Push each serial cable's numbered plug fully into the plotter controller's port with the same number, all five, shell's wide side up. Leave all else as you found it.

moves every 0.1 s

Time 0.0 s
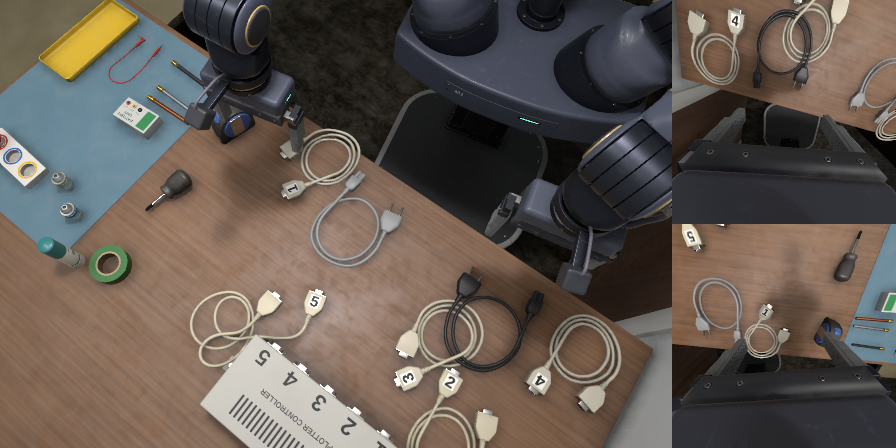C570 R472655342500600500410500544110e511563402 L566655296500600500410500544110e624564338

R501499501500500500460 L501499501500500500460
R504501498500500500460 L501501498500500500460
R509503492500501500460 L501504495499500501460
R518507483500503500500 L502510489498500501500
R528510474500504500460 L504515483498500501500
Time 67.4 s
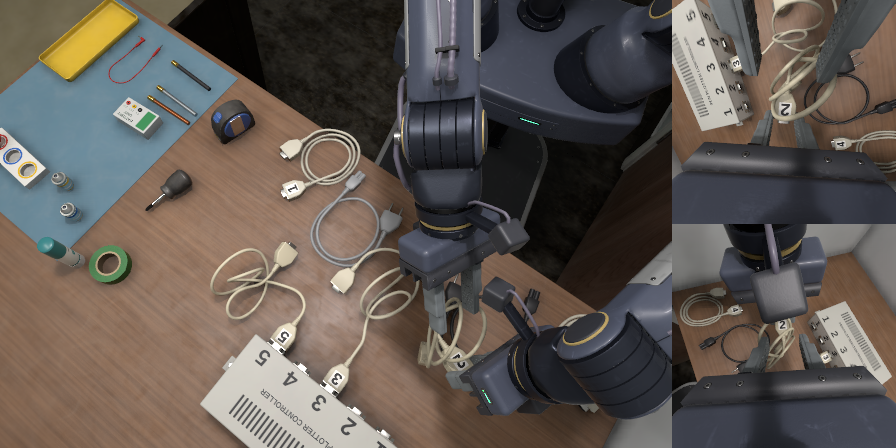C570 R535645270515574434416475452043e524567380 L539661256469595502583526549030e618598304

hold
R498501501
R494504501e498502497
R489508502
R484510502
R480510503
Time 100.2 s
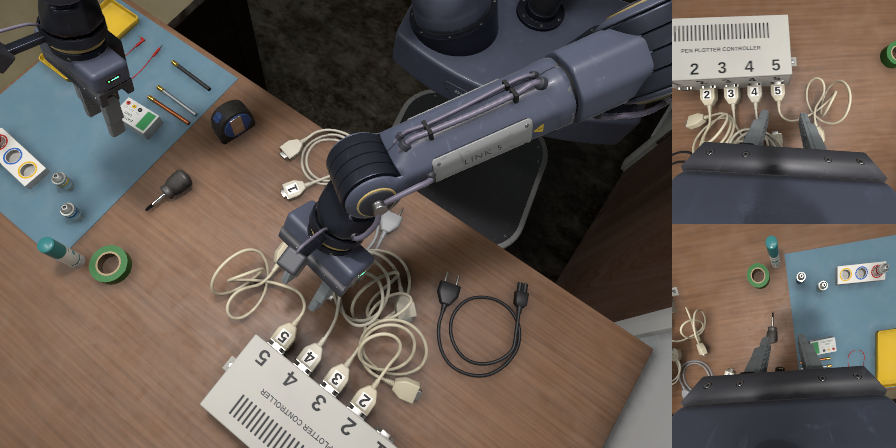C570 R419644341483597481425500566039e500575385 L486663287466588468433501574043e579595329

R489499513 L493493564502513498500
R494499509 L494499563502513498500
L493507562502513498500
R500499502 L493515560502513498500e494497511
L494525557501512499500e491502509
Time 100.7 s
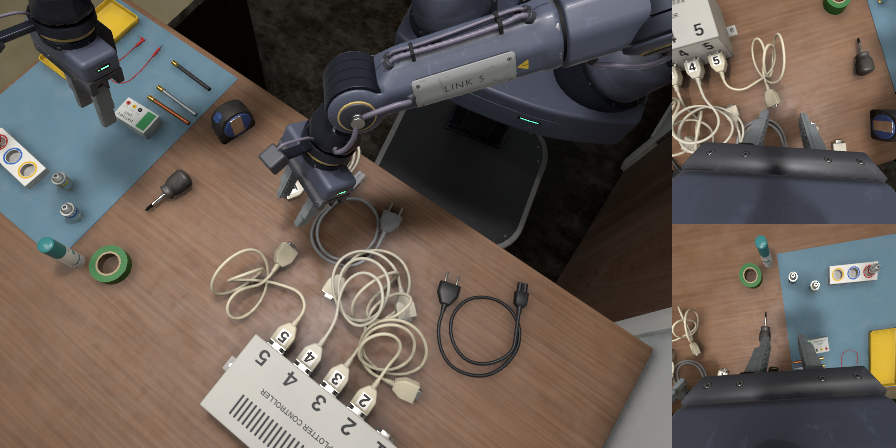C570 R416644344483597481425500566039e498576386 L483665315463590477450501586043e579587337

L495532552501511499500
L496536541501508500500
L497534530501506500500
L499525517
L501513508500502500500
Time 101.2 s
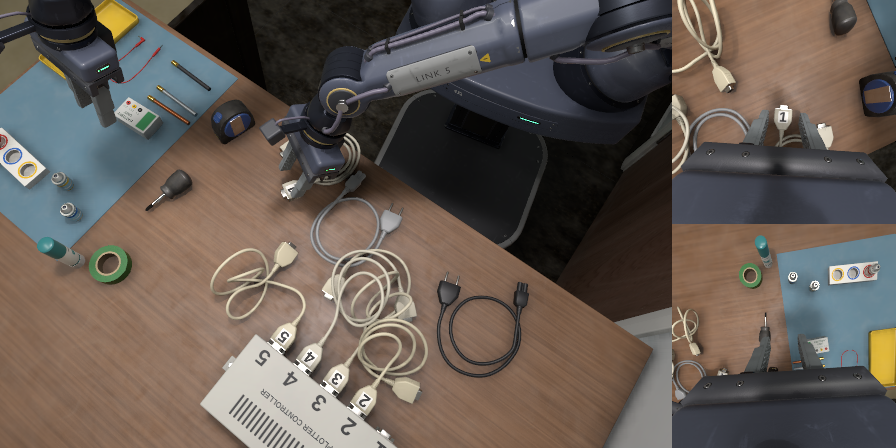C570 R416644344483597481425500566039e498576386 L481682334461591483461500592043e573591342

L501505503
hold
L501501500
hold
hold
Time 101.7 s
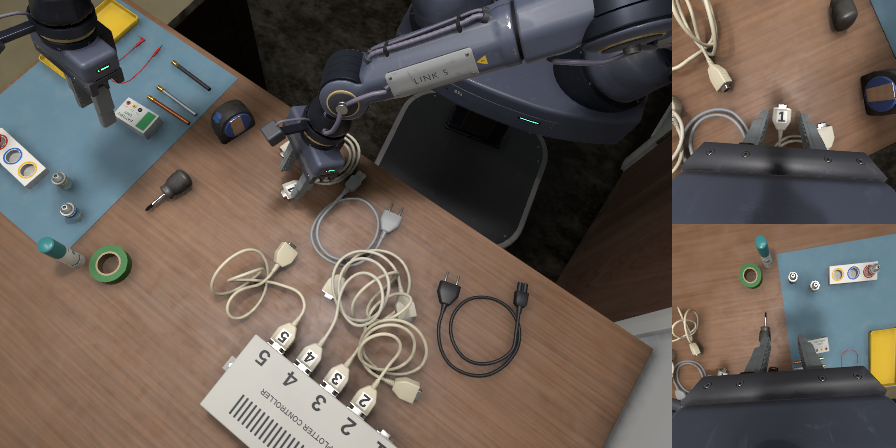C570 R416644344483597481425500566039e498576386 L481683334461591484462500593043e573592342

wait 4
R502498500 L502498500
hold
hold
R502499500
hold
L501500501
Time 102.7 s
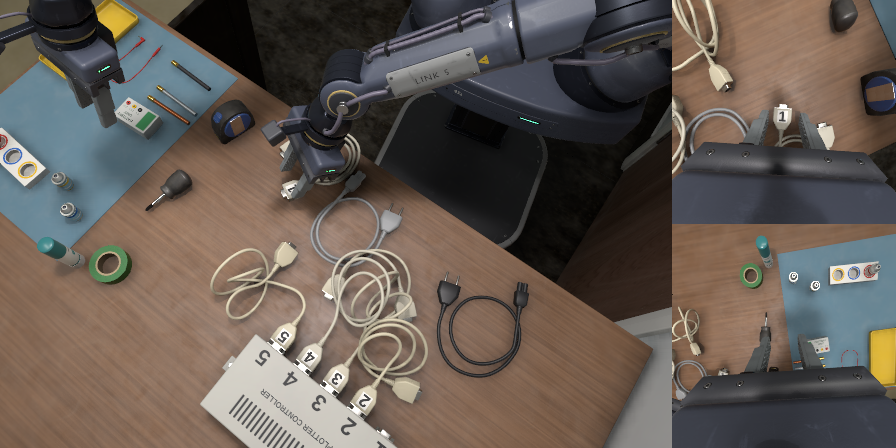C570 R416644344483597481425500566039e498576386 L481683334461591484462500593043e573592342

L501502500
L501506500
L502511499501500500500
L502514500
L501514500
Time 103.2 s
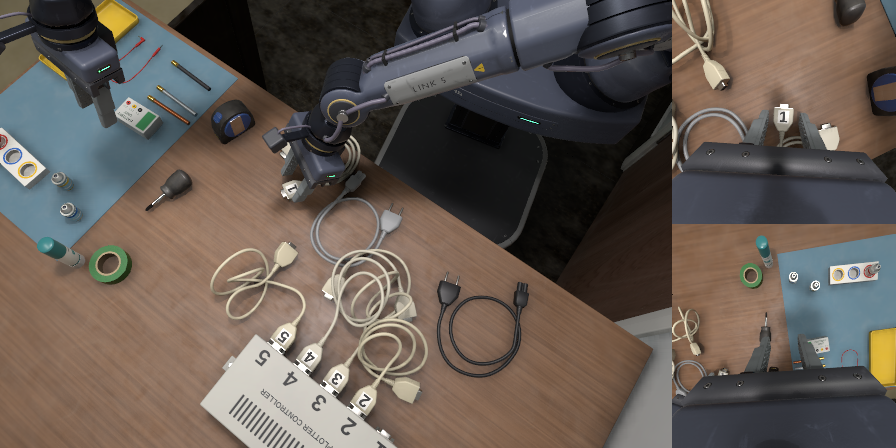C570 R416644344483597481425500566039e498576386 L481687334461591485462500593043e572594341

L501512500
L501507500
L501503500
hold
hold
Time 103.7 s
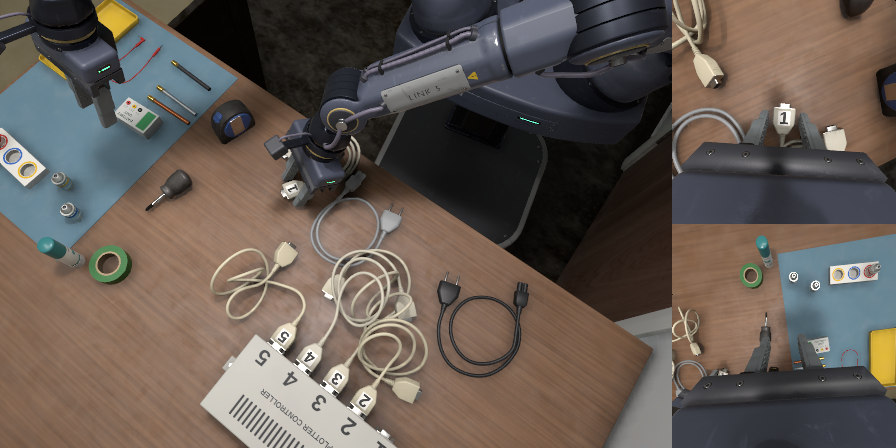C570 R416644344483597481425500566039e498576386 L481691334461591485462500593043e570596341

L501499500500500500478
hold
hold
L502499501
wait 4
L501495500
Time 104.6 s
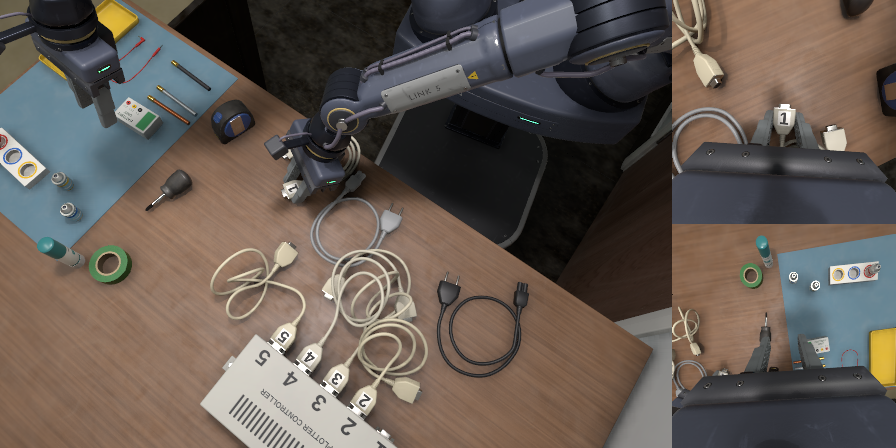C570 R416644344483597481425500566039e498576386 L481691334461591485462500593030e570596341

L501490500
L501480500500500501500
L501470500
L500458499500500502500
L500449498499499502500
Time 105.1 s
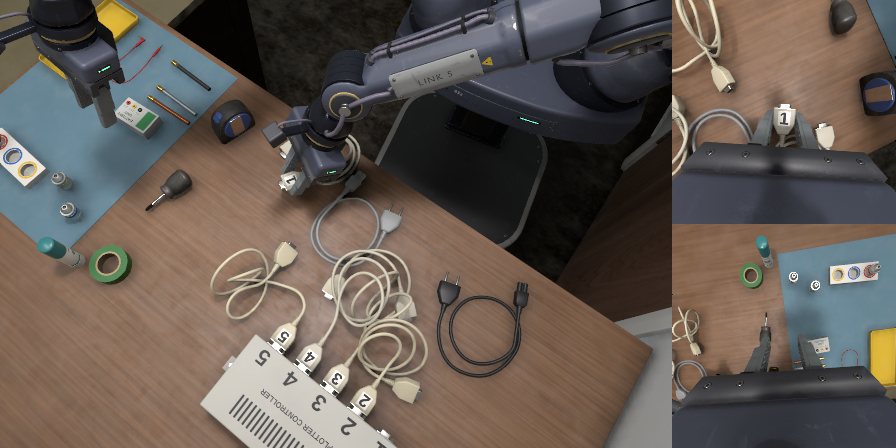C570 R416644344483597481425500566039e498576386 L481680334460590485462499593030e574590341

L499440497499498502500
L499435498499498503500
L499434497499499503500
L499433496499499503500e514486502
L499434497499499503500e511489503
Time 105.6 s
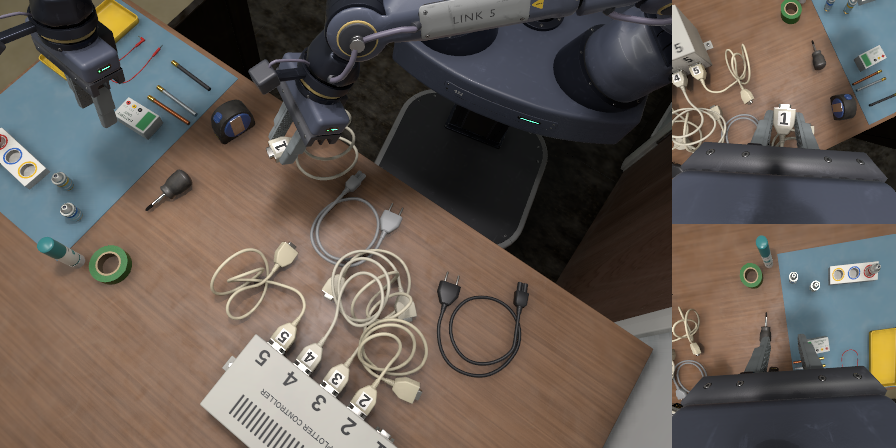C570 R416644344483597481425500566039e498576386 L480651332456588482460499592030e583580343

L499434496499498503500e508490506
L500433497499498503500e504492508
L501436495499498503500
L505440489498497504500
L510444482498496504500
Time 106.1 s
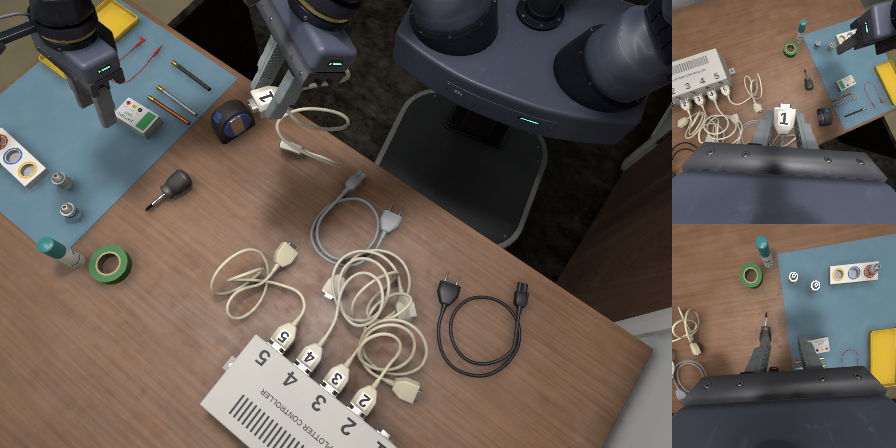C570 R416644344483597481425500566039e498576386 L480615329452585479457498590030e586575347

L517452472498495504500
L523457462498494504500
L529462455498493504500
L531467453498492504500
L534472450497491504500
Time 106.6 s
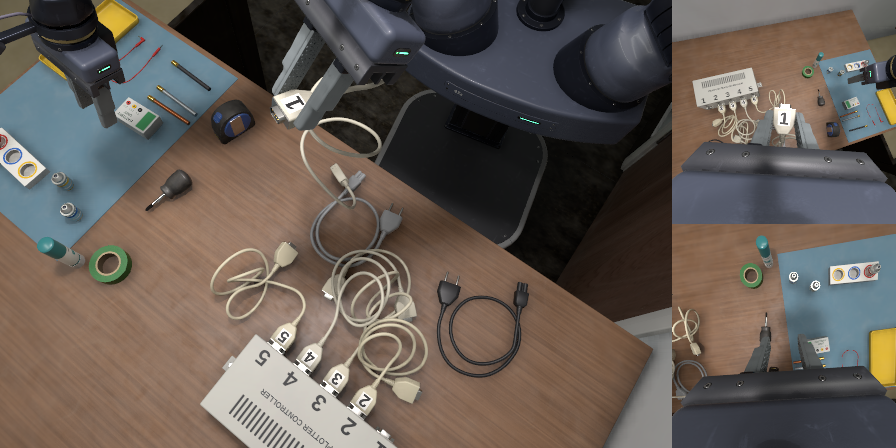C570 R416644344483597481425500566039e498576386 L491594309449581470447498585030e594571344

L535478450497492504500
L536487449497492504500
L538493446496491503500
L537500447496491503500
L538503447496491503500
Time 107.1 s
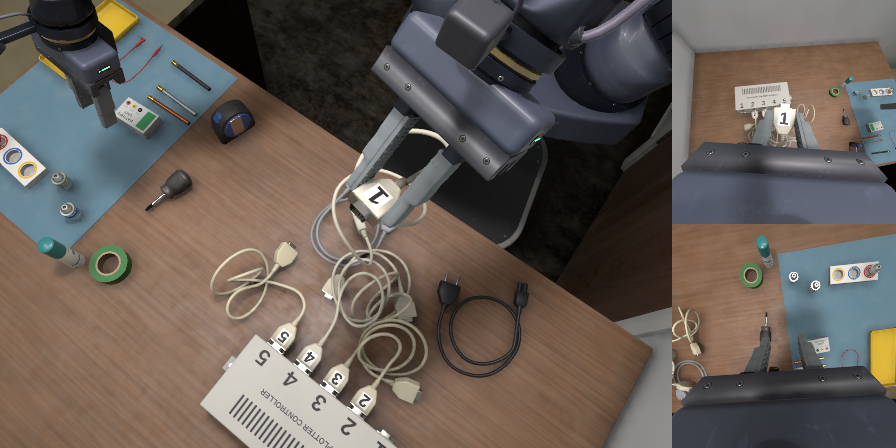C570 R416644344483597481425500566039e498576386 L508588282449575458435499576030e606568337

L540506445496490503500
L540506446497490503500e520503485
L538510449497491502500e518505484
L534515454497492502500
L525527465498494501500
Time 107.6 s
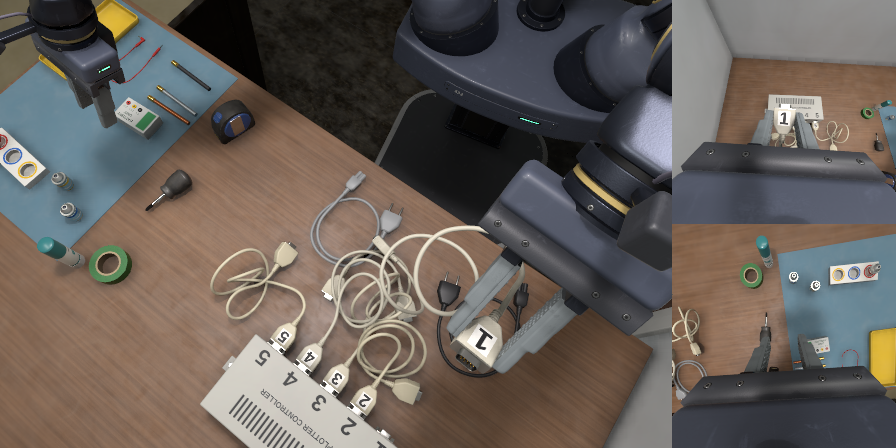C570 R416644344483597481425500566039e498576386 L526593255454570446424500565030e617569330

L519538474500496500500
L511550484501498499500
L507558491502499498500
L503563495503500498500
L501565497503500497500
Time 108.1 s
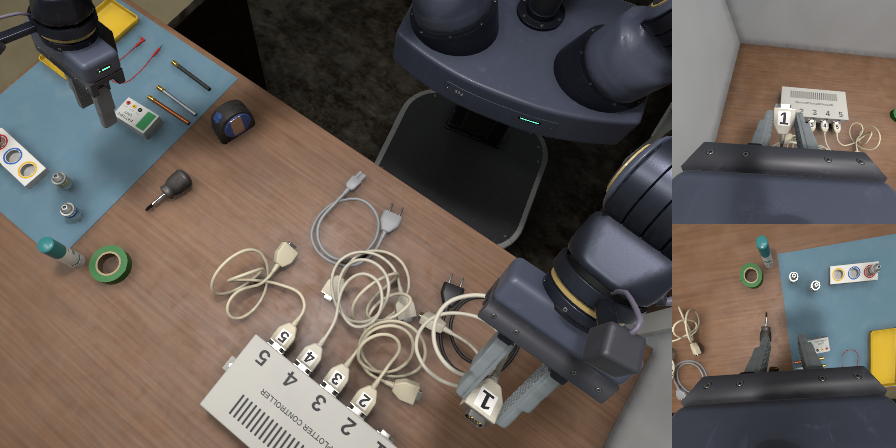C570 R416644344483597481425500566039e498576386 L531620246457572446421500562030e619572326

L499564499504500497500
L496564501506500496500
L494564501508500495500
R501499501 L492566502509500493500
L490564503509500493500
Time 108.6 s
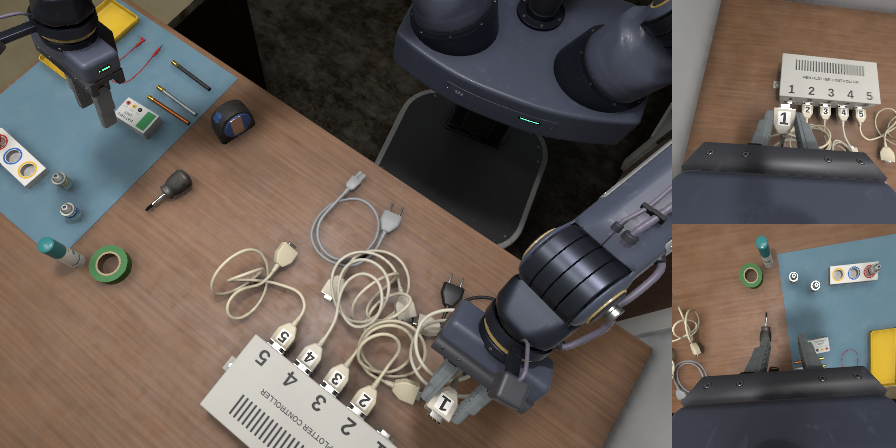C570 R416644344483597481425500566039e498576386 L529650246463580453421500562030e611582318

L489561503509500493500e474540479
L490554501509500493500
L491547498507500494500
L492534497504500497500
L494524496502500499500
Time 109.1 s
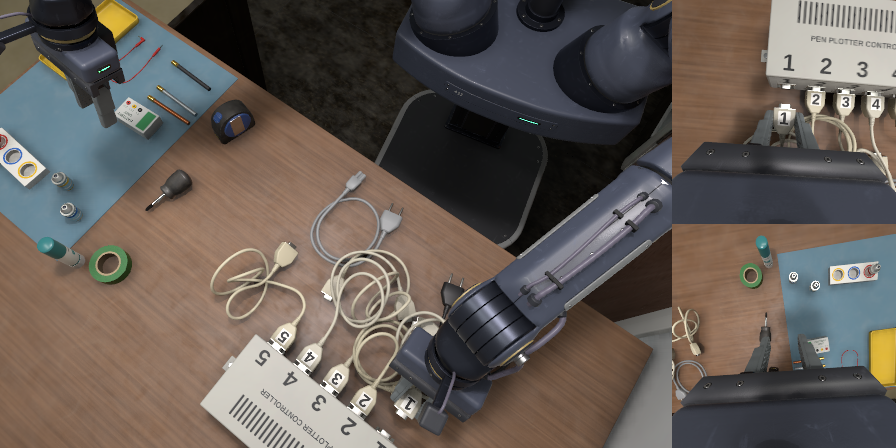C570 R416644344483597481425500566039e498576386 L524679246473590465421500562030e599601310

L497514496501500500500
L499507498
L500503499
hold
hold
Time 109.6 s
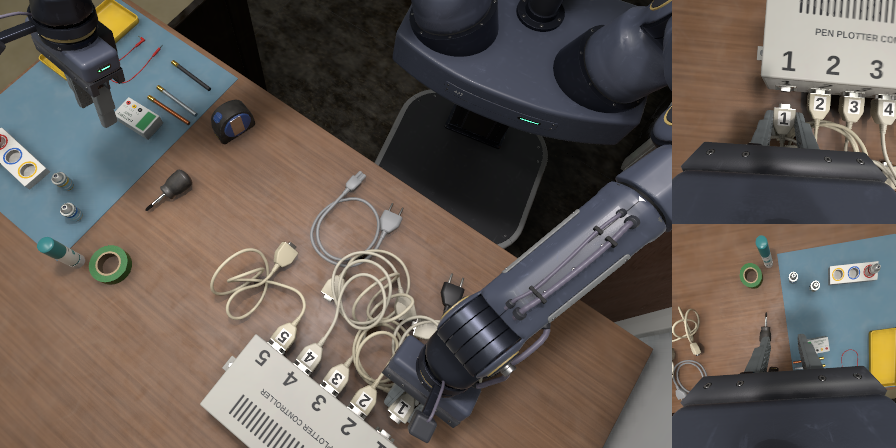C570 R416644344483597481425500566039e498576387 L522685244474591467421500562030e597605309

hold
L501499501
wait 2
L500499499
L498500496
L496500493
L496500492500500500500
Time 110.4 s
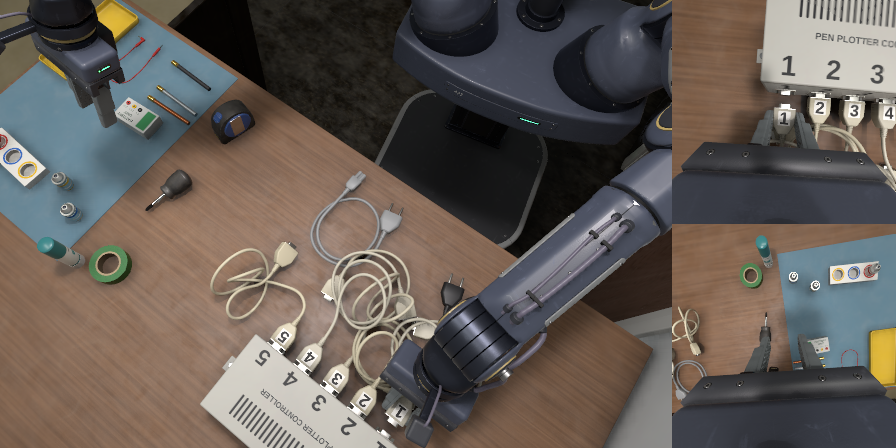C570 R416644344483597481425500566039e498576386 L521685243474591467421500562030e595608309

L497500494
L498499496
L498499497
L499499498
L498499497
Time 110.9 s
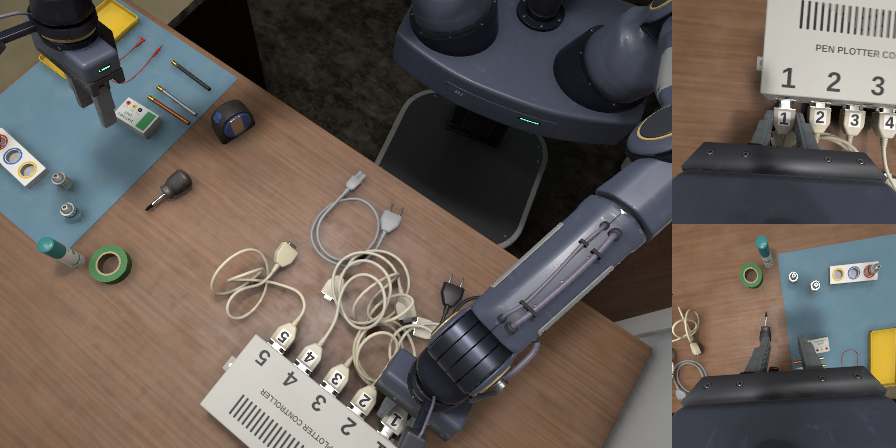C570 R416644344483597481425500566039e498576386 L519685240474591467421500562030e593612308

L497499496
L496499494499500501500
L495499493498500502500
R501499500 L495499493
L496499494
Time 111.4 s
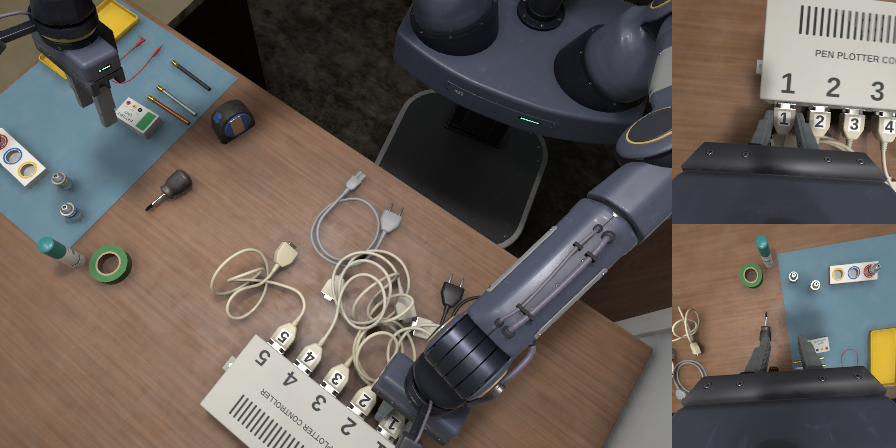C570 R416644344483597481425500566039e498577386 L518685239474591467421500562030e591614308

hold
hold
L499499498
L502499502499499501500
hold
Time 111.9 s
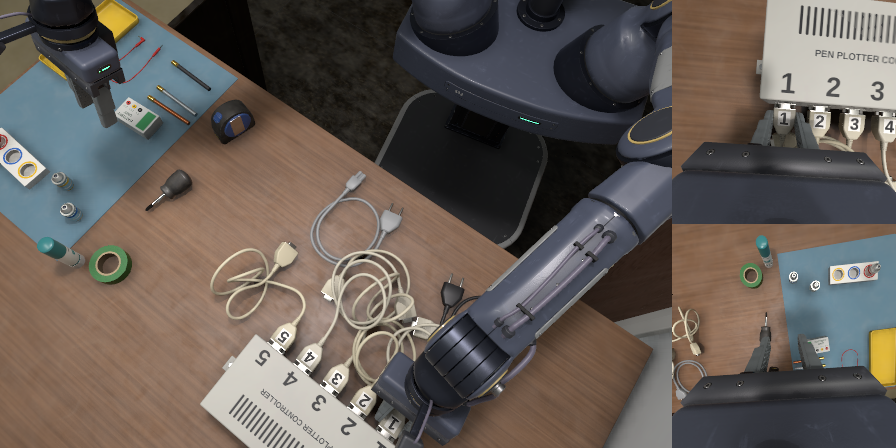C570 R416644344483597481425500566039e498577386 L518685239474591467421500562030e592613308

L502499502500500500500
L502499502
hold
R501499501 L502499502501500500510
L502499502501500500509
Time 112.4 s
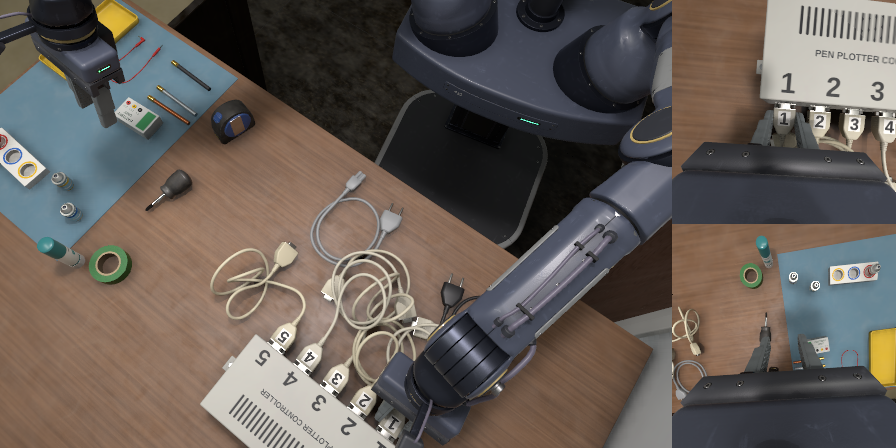C570 R416644344483597481425500566039e498576387 L518685239474591467421500562030e592613308

hold
hold
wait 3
L501499501
hold
hold
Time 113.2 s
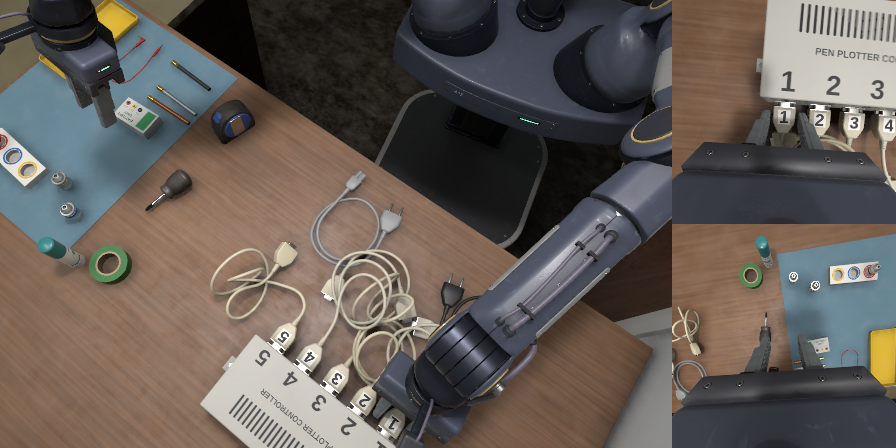C570 R416644344483597481425500566039e498576386 L519685240474591467421500562039e592613308

L502495501
L502490502
R502498501 L503483503
L504477504
L505468504
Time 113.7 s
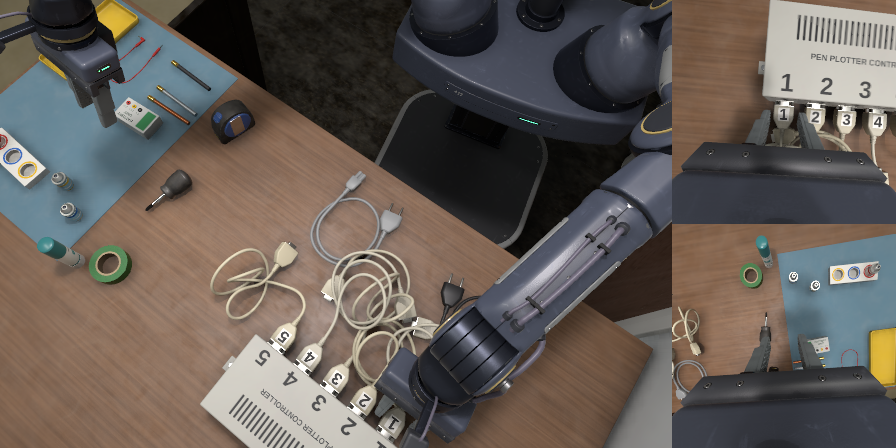C570 R416644344483597481425500566039e498576387 L519679240474591467421500562039e594609309

L507461505
L513456505
L520455505
L530454503
L537458503
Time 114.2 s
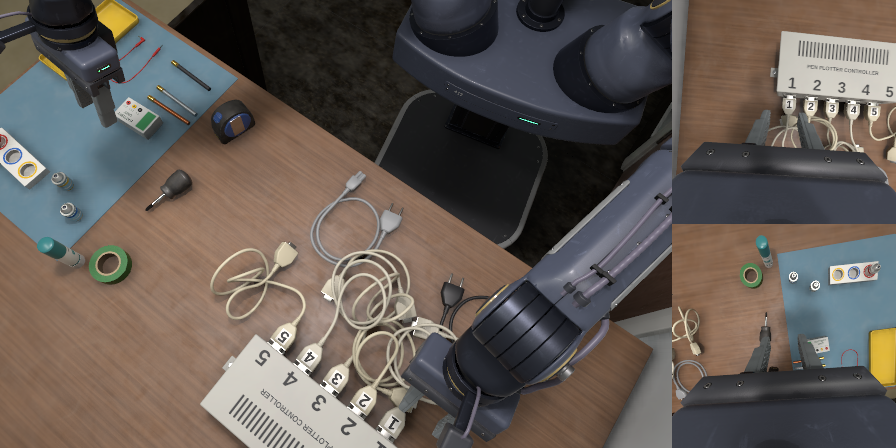C570 R416644344483597481425500566039e498576387 L527658242474591467421500562039e602595312

L540462502
L538467502
L530474501
L520483501
L509492501
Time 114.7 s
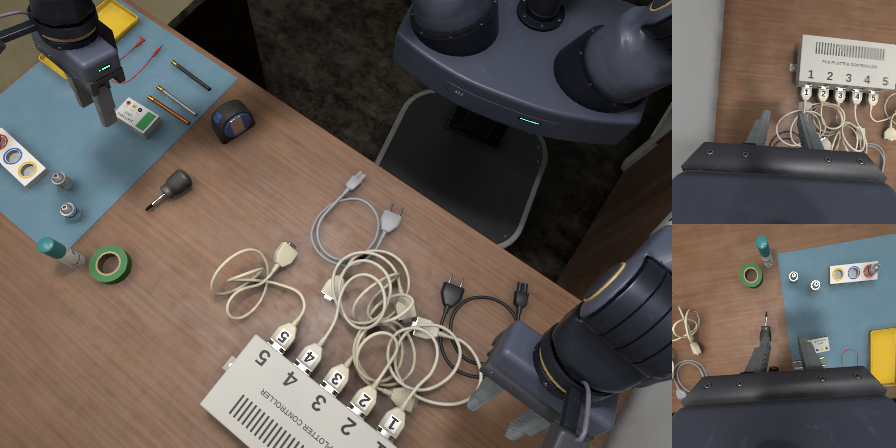C570 R416644344483597481425500566039e498576387 L543643243474591467421500562039e615583315

hold
hold
hold
hold
hold
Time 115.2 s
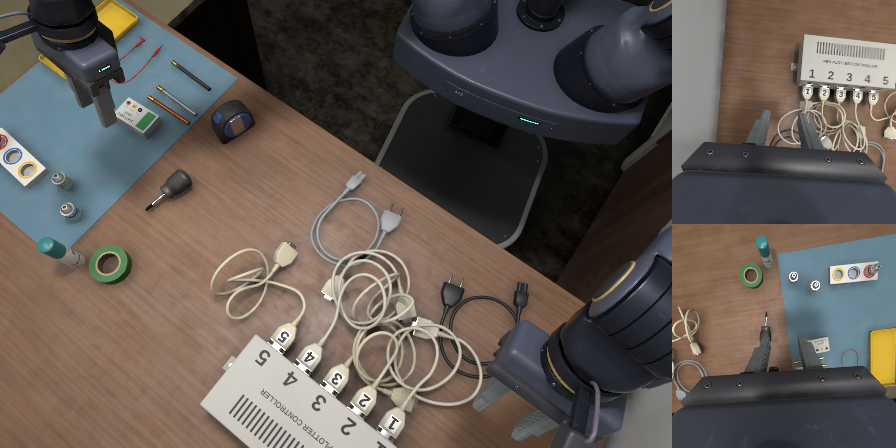C570 R416644344483597481425500566039e498576386 L543643243474591467421500562039e616583316

hold
hold
hold
hold
hold
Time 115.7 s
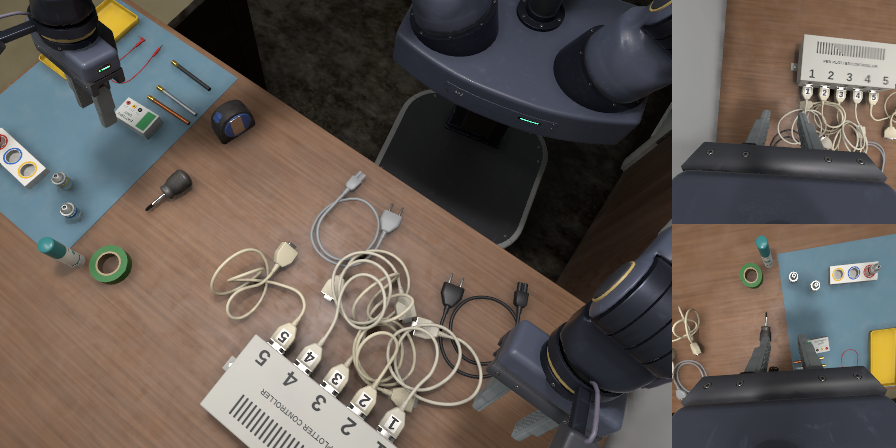C570 R416644344483597481425500566039e498576386 L543643243474591467421500562039e616583316

done
